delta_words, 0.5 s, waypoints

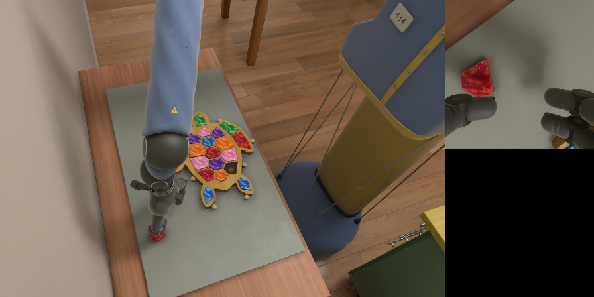R -88 894 345, 2 100 3, 31 -4 95, 49, tips 0 -36 159, 15 35 161, -15 35 161. Camera 1813, 6 84 53, 100 -8 0

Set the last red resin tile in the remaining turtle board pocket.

R left 25 down 30 near 55 ccw 13 tipleft 1 close 1t500500501i500500501m500500500
